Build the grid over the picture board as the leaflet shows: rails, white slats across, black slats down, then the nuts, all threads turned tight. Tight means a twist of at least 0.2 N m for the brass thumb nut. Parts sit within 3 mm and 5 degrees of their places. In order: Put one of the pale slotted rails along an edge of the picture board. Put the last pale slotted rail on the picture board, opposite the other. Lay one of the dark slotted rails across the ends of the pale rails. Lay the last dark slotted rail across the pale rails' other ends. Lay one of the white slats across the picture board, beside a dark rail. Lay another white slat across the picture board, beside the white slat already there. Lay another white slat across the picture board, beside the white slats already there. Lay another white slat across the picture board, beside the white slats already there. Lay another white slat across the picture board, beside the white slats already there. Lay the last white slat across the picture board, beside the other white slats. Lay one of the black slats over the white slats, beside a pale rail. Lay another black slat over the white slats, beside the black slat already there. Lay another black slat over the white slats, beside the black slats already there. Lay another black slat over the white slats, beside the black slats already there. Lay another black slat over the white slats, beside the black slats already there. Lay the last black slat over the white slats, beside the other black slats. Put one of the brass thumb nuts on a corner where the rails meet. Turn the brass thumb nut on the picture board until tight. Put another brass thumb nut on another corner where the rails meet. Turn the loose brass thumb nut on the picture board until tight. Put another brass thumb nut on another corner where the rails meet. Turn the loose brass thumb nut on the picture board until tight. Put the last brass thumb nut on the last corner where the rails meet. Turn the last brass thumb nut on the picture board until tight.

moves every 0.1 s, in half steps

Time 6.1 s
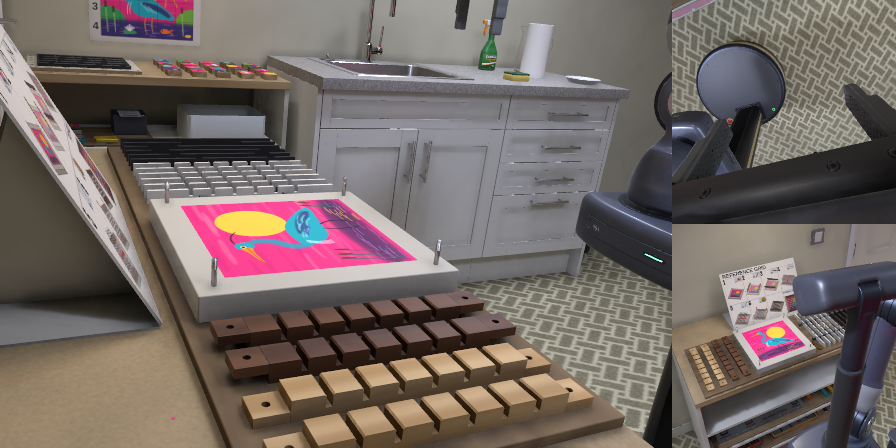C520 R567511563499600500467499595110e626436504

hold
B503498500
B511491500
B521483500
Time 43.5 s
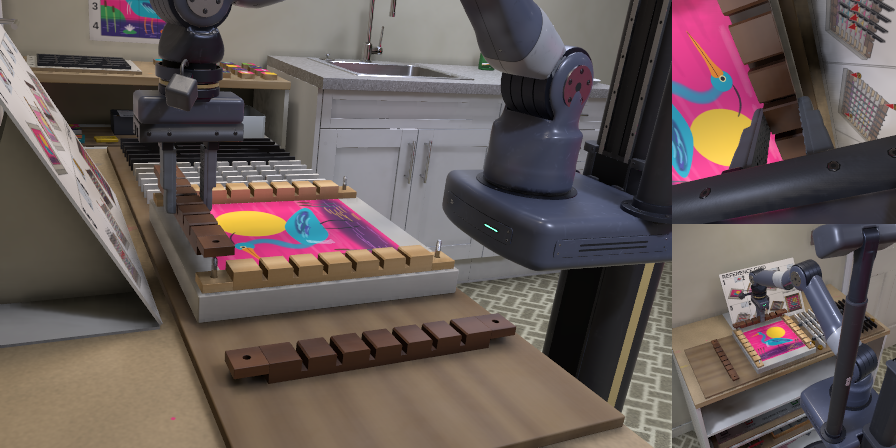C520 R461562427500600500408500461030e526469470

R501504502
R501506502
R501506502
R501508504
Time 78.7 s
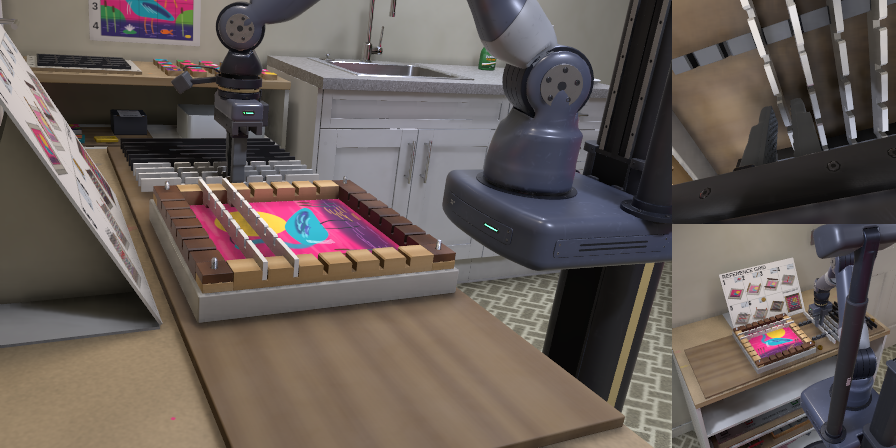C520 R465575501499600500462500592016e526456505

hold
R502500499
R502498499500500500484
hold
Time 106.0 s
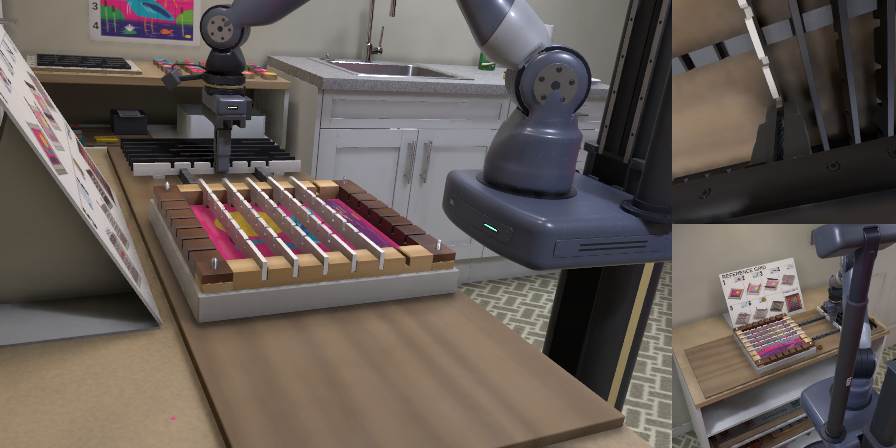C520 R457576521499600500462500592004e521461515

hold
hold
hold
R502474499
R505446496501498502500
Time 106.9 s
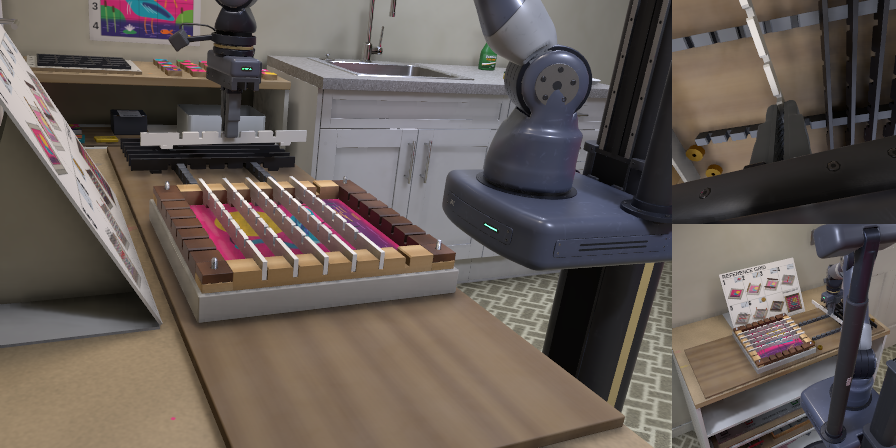C520 R462559514499600500447499585004e532451511

R560484420499450498500
R560494420500450500500
R560498420500450500500
R562498419499448498500
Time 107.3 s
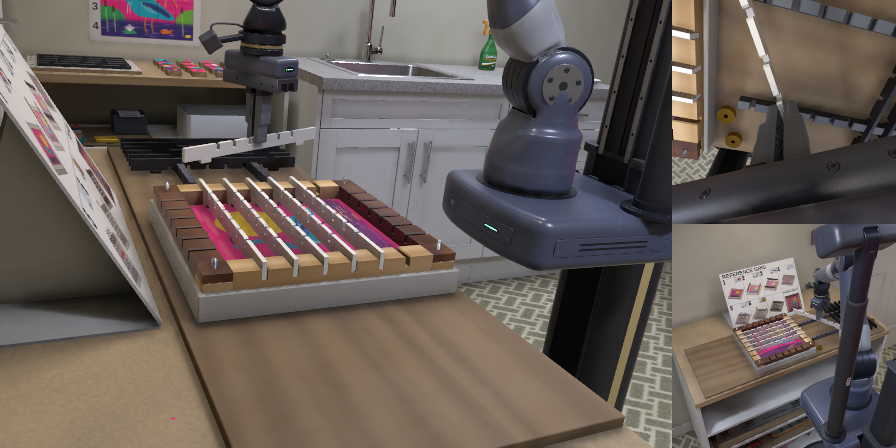C520 R475557496499600501418499558004e542445503

R560500422499450498500
R560500422499450498500
R560498420498450501500
R559498418498448501500
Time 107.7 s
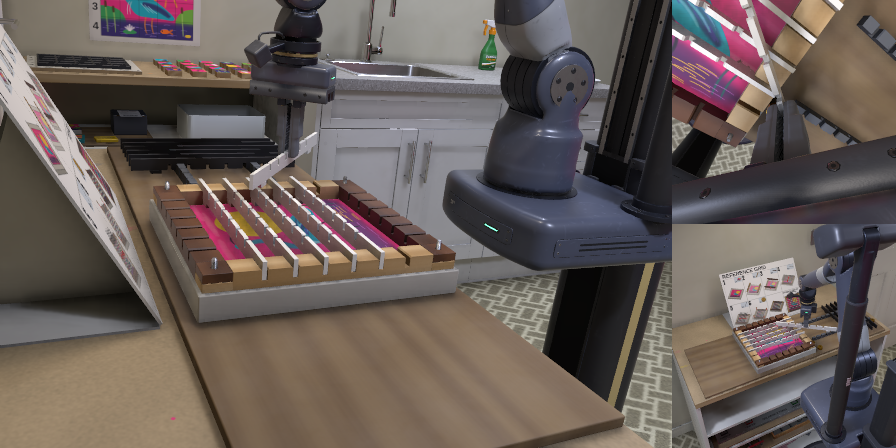C520 R488557478499600500403499522004e549442497

R560500420499448498500
R558500422499450498500
R556500423499452498500
R554504428499454498500
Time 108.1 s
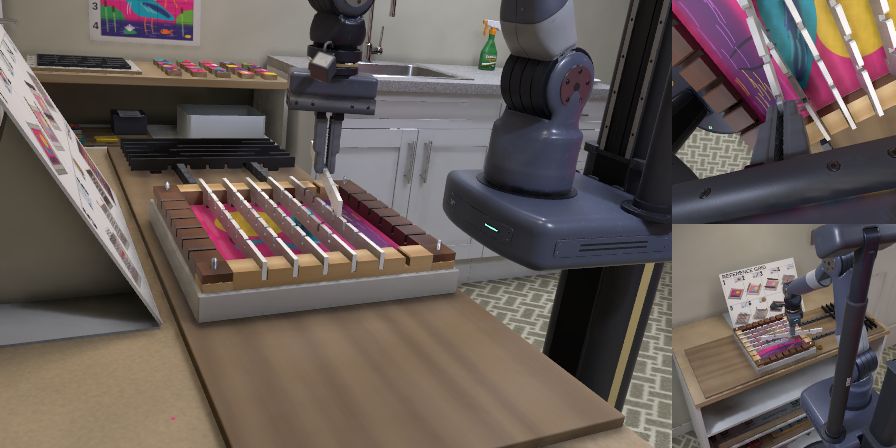C520 R501557460500600501401500484004e555441491

R545508441498462499500
R536510454498472499500
R524512470500484500500
R513514481
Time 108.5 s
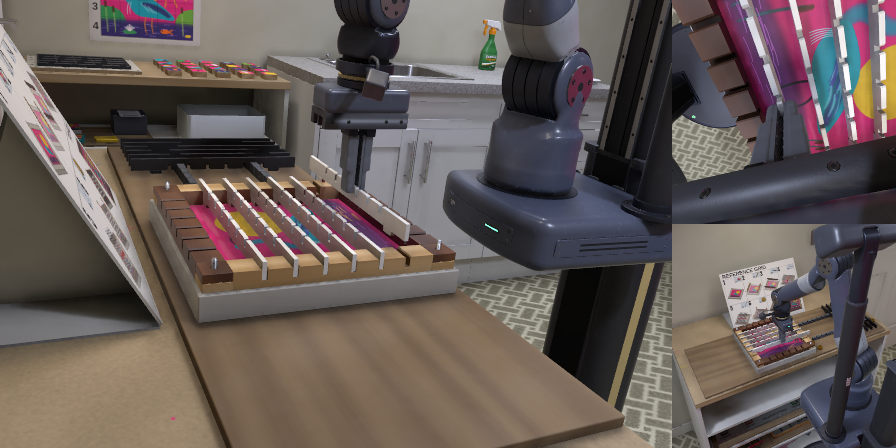C520 R509559449500600501408500462004e557441486

R506508492
hold
hold
hold
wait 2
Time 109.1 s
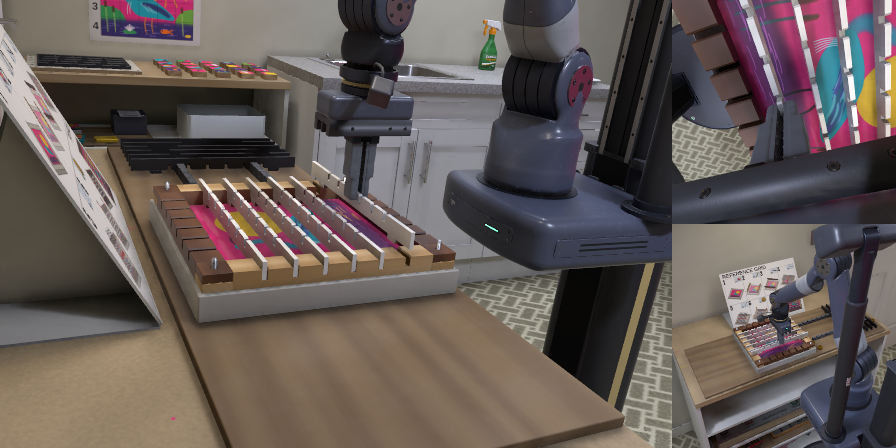C520 R510560447500600501408500462004e557442485

R499500504
hold
hold
hold
R501496502
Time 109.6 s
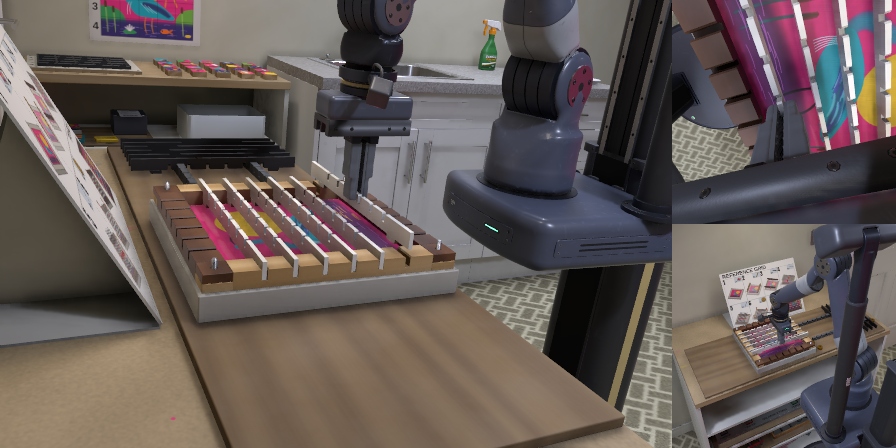C520 R509561448500600501408500462004e556442485

R499494502
R499492502501500502500
R501492502
hold
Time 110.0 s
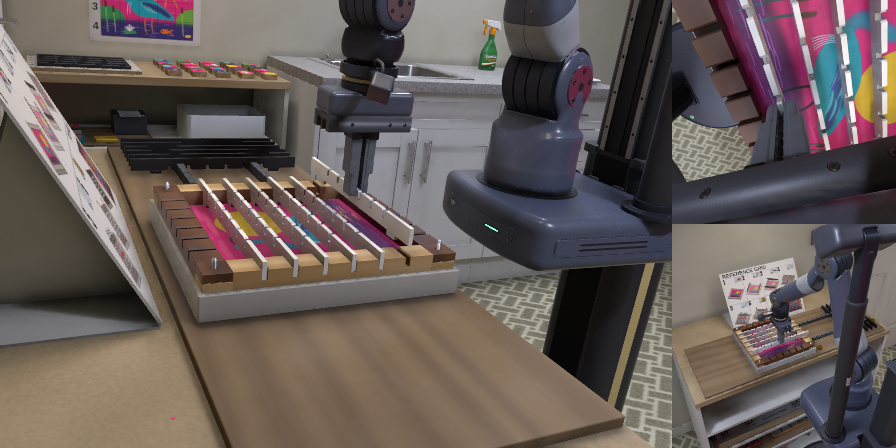C520 R509559448499600501408499462004e557441486

hold
hold
R501502502
R501506502
R501514502
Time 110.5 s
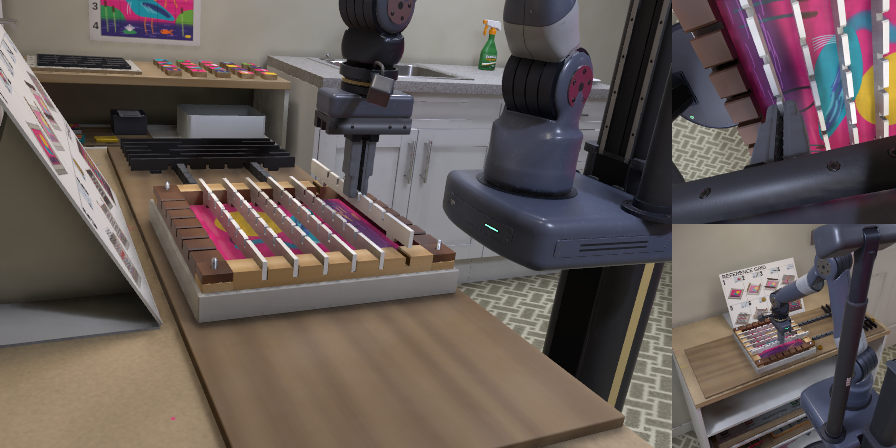C520 R509560448499600501408499462004e557442485

R501522502
R501528502
R501528502
R501516502
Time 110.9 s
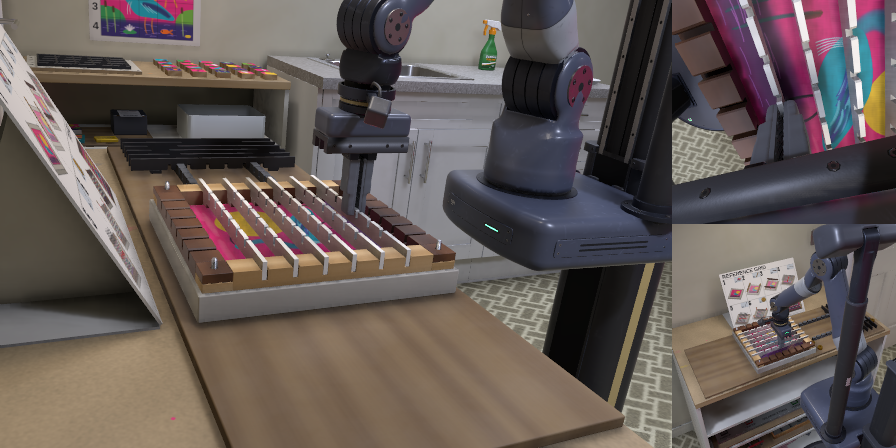C520 R509566448499600501407499462004e554444483

R501504502
hold
R501504502502500499500
hold
R501504502502500501512
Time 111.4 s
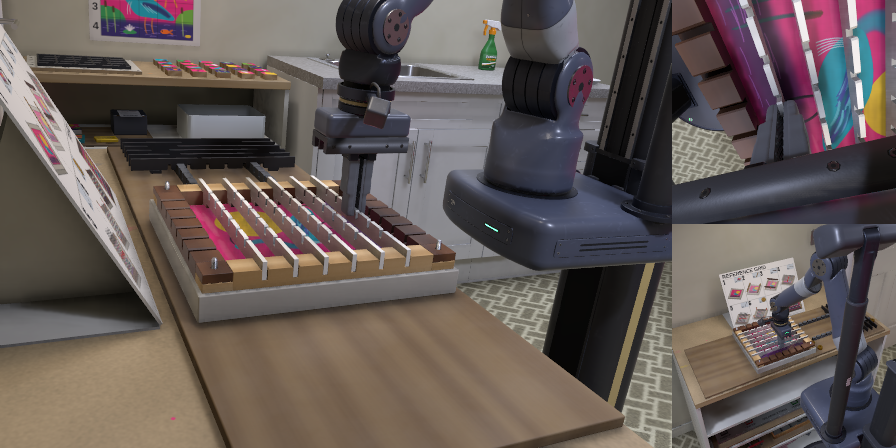C520 R509566448499600501407500462004e553444483

hold
hold
R501500502500500500500
R499494502
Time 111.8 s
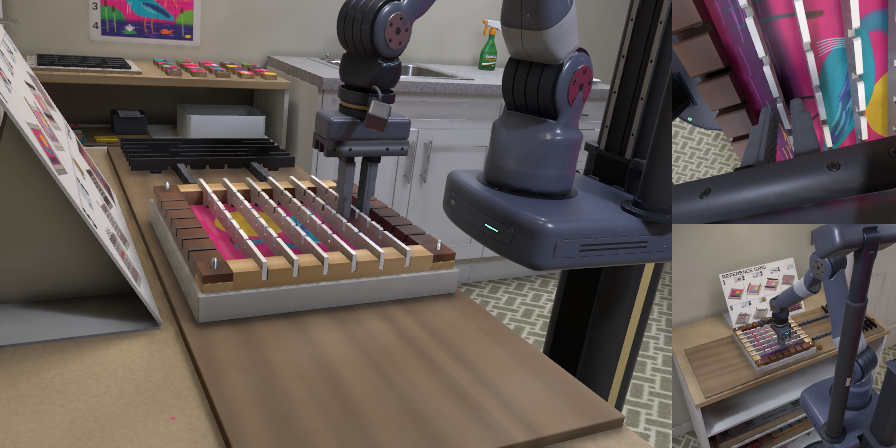C520 R509567448499600502407500462016e553444482

R494476508
R489460520500504500500
R472468546500520500500
R452484571500538500500
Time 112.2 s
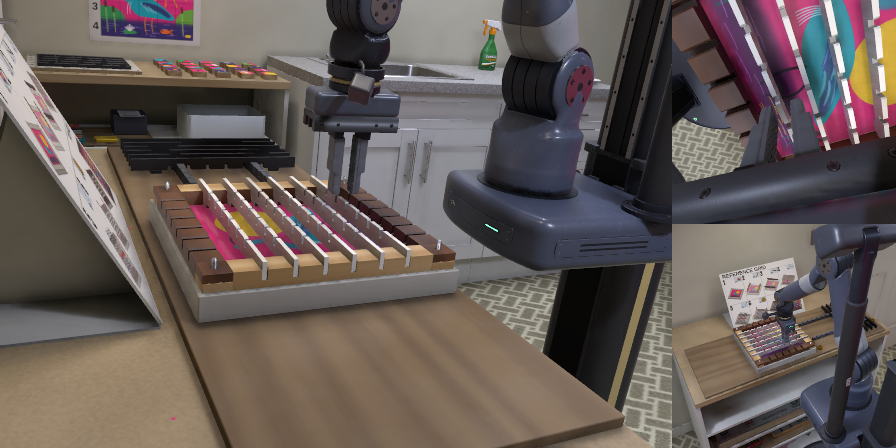C520 R504560455499600501404499472016e555442487

R443496582500548500500
R442498586498550501500
R445500583499548502500
R443500584501550502500
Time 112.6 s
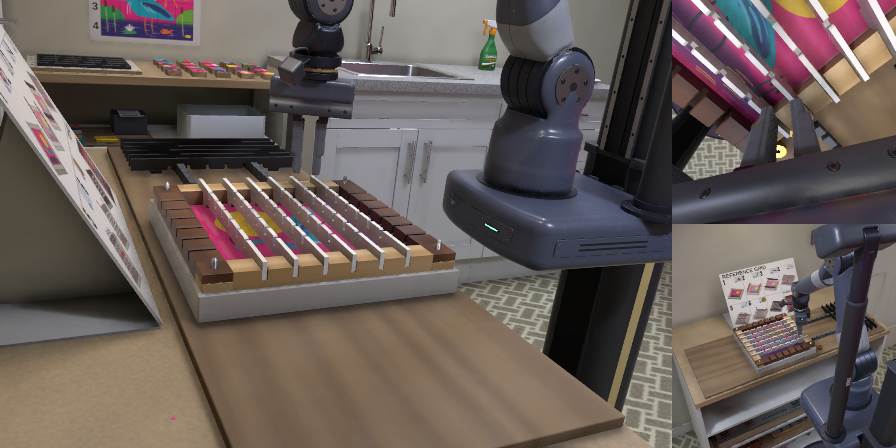C520 R491560474499600500400499510016e550442494

R443500584502548499500
R443500584500548500500
R443500582501548502500
R443498584501548502500
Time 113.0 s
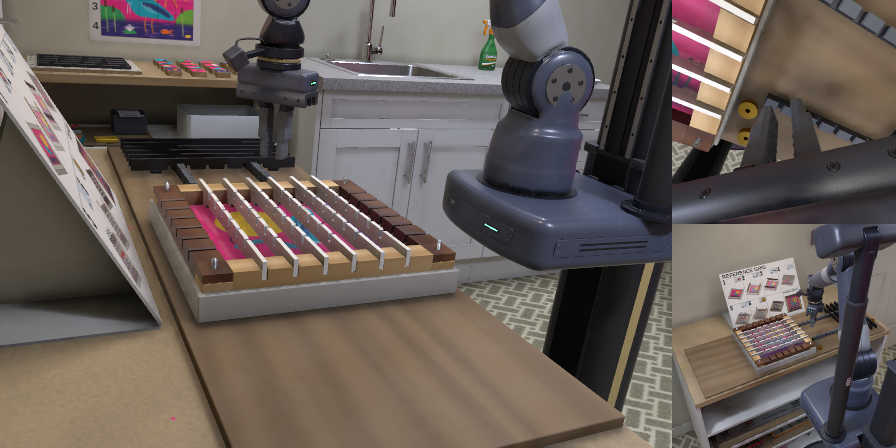C520 R479560492499600500411499546016e543445501

R443500584500550500500
R443500582500550500500
R443500582501548502500
R443500584502548501500
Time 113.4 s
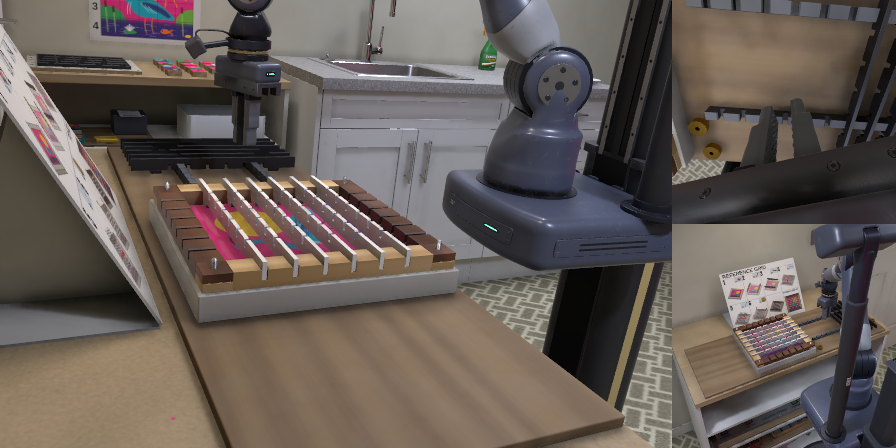C520 R466560511500600500434500576016e535449509

R448506578502546499500
R451512573500544500500
R459518560500534500500
R467524545501522502500
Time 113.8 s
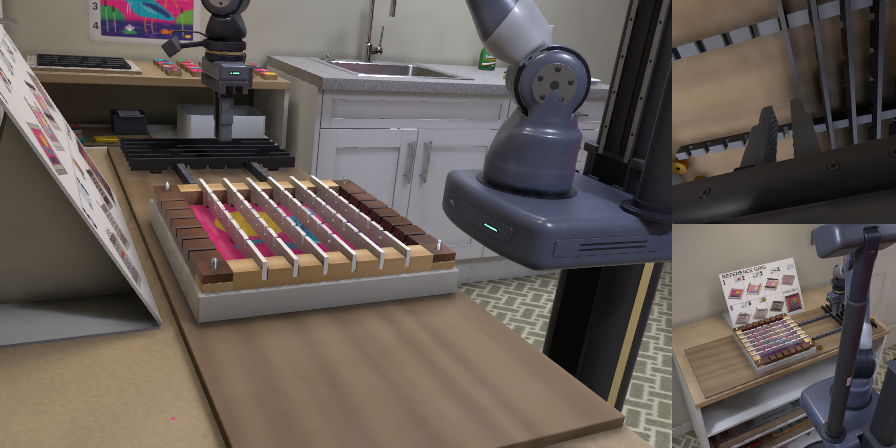C520 R457563525501600500458500591016e526456516

R483524526501510502500
R493520512
R499512504
hold
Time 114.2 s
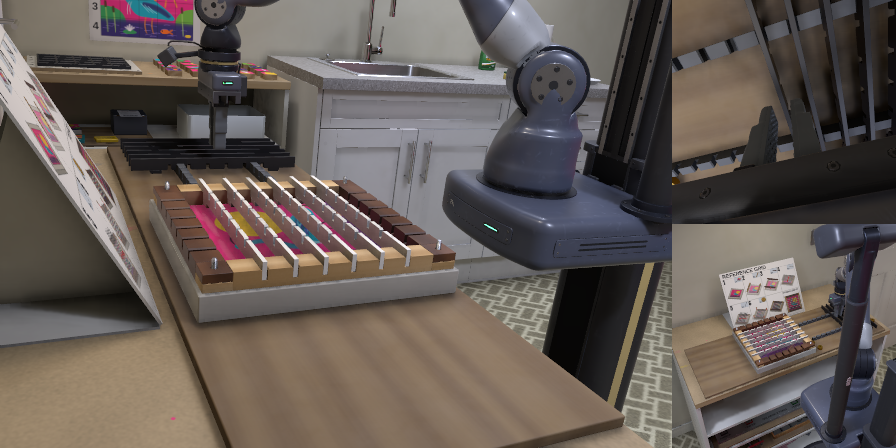C520 R454568528500600500462500592016e523460518

hold
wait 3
R501498498
hold
hold
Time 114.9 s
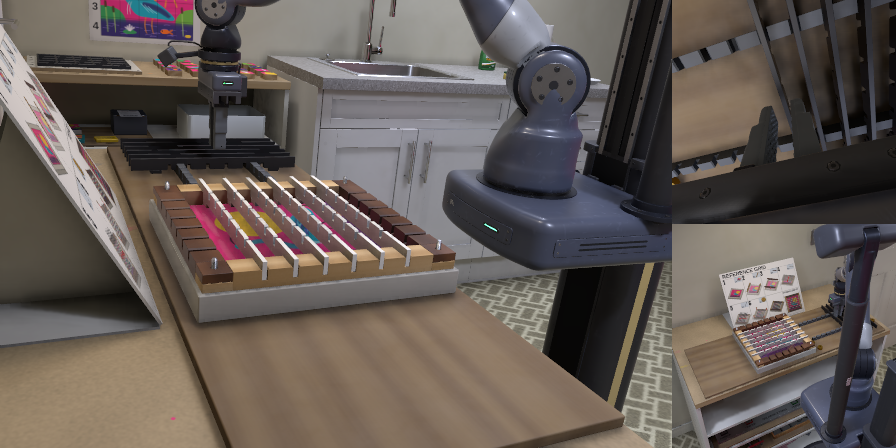C520 R454567528500600500462500592016e523460518

hold
R502506499
R502514499
R502516501
R502516501499500502500
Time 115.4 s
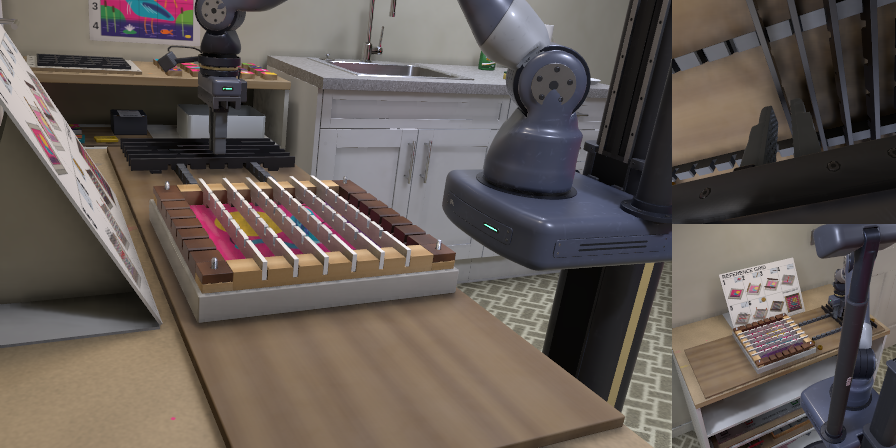C520 R454570528500600500462500592016e522461518

R502524499
R502530499
R502520499
R502508501
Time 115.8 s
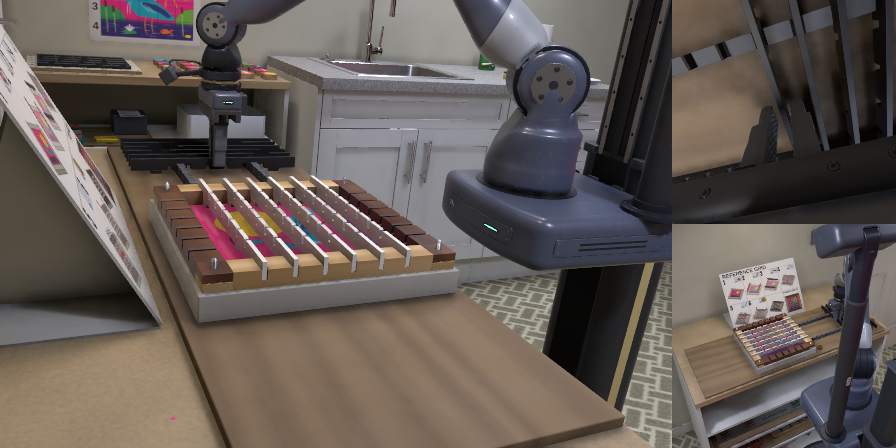C520 R454575528499600499462500592016e520463519

hold
hold
R500498500500500500484
hold
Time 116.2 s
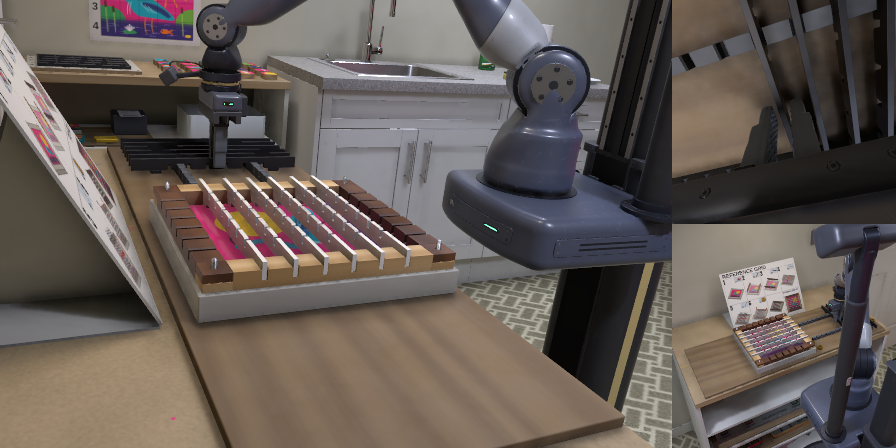C520 R454576528499600499462500592012e520463519

R502498499
hold
hold
hold
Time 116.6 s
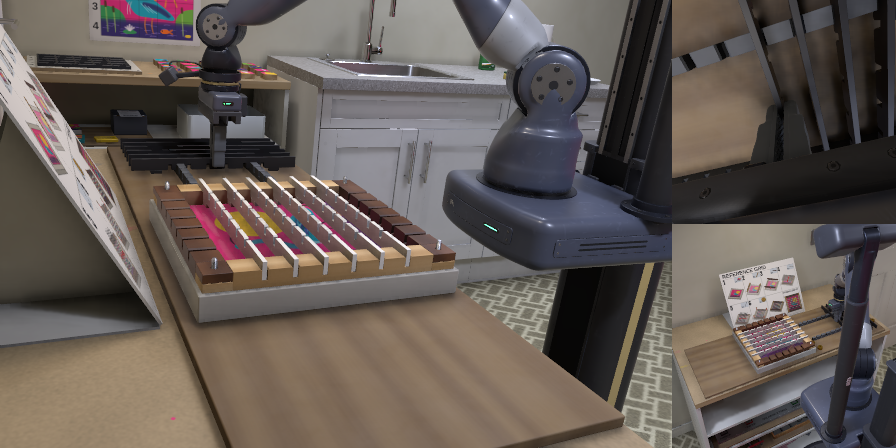C520 R454576528499600499462500592004e520463519

R502472499
R503444497
R511424480
R520420461
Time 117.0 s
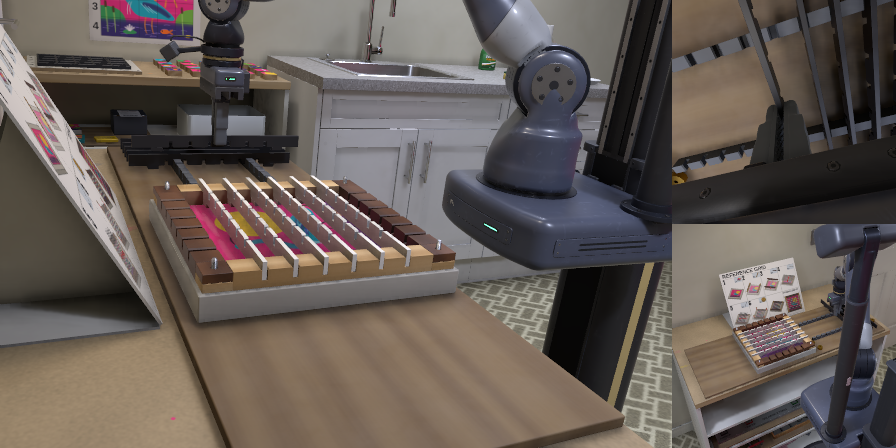C520 R455563525499600499462500592004e525458517

R529440437
R536466416
R539486407
R541496406
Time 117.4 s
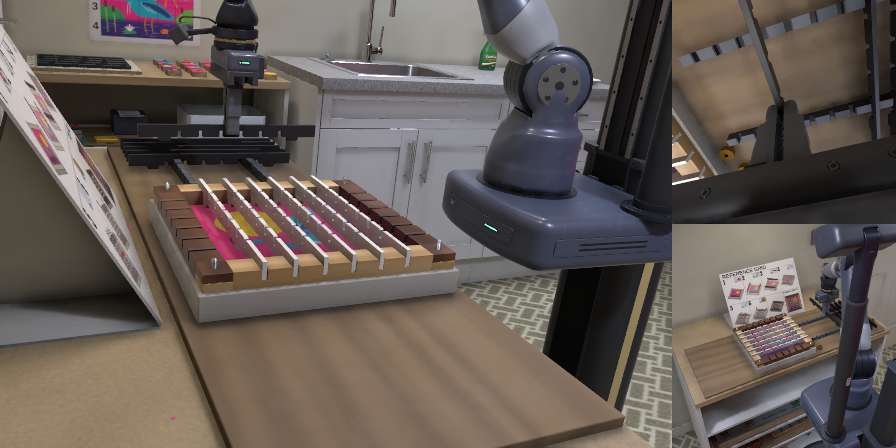C520 R463557506499600500462500592004e533450509

R542500408499500498500
R541498406
R542500404500500500500
R541500406
